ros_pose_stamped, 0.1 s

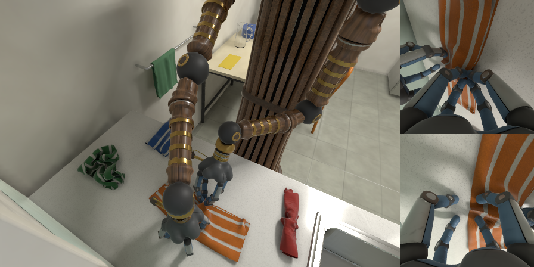R 796 77 929, -1 0 -100, -80 60 1, 64, tips 0 -41 179, 42 0 179, 0 42 179, -41 0 179. L 659 64 943, 58 8 -81, -47 -78 -42, 3, tips 0 9 179, 12 1 178, -2 -14 177, -10 -3 179. Camera 936 250 1701, -53 -40 -75, -61 79 0
right_pose: {position: {x: 0.7958, y: 0.0770, z: 0.9291}, orientation: {x: 0.446, y: -0.895, z: -0.003, w: 0.002}}
right_gripper: {position: 0.0636}
right_thumb: {thumb_x: 0.0000, thumb_y: -0.0409, thumb_z: 0.1787}
right_index: {index_x: 0.0417, index_y: -0.0001, index_z: 0.1788}
right_middle: {middle_x: 0.0000, middle_y: 0.0422, middle_z: 0.1789}
right_ring: {ring_x: -0.0411, ring_y: -0.0001, ring_z: 0.1792}
left_pose: {position: {x: 0.6594, y: 0.0639, z: 0.9433}, orientation: {x: -0.901, y: 0.305, z: -0.276, w: 0.137}}
left_gripper: {position: 0.0032}
left_thumb: {thumb_x: 0.0000, thumb_y: 0.0087, thumb_z: 0.1789}
left_index: {index_x: 0.0118, index_y: 0.0007, index_z: 0.1777}
left_middle: {middle_x: -0.0015, middle_y: -0.0141, middle_z: 0.1775}
left_ring: {ring_x: -0.0105, ring_y: -0.0028, ring_z: 0.1786}

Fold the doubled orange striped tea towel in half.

right_pose: {position: {x: 0.7947, y: 0.0765, z: 0.9276}, orientation: {x: 0.446, y: -0.895, z: -0.002, w: 0.000}}
right_gripper: {position: 0.0564}
right_thumb: {thumb_x: 0.0000, thumb_y: -0.0359, thumb_z: 0.1787}
right_index: {index_x: 0.0367, index_y: -0.0001, index_z: 0.1788}
right_middle: {middle_x: 0.0000, middle_y: 0.0372, middle_z: 0.1789}
right_ring: {ring_x: -0.0351, ring_y: -0.0001, ring_z: 0.1792}
left_pose: {position: {x: 0.6596, y: 0.0638, z: 0.9433}, orientation: {x: -0.901, y: 0.305, z: -0.276, w: 0.137}}
left_gripper: {position: 0.0000}
left_thumb: {thumb_x: 0.0000, thumb_y: -0.0074, thumb_z: 0.1686}
left_index: {index_x: -0.0081, index_y: 0.0003, index_z: 0.1646}
left_middle: {middle_x: 0.0005, middle_y: 0.0061, middle_z: 0.1651}
left_ring: {ring_x: 0.0120, ring_y: 0.0000, ring_z: 0.1638}
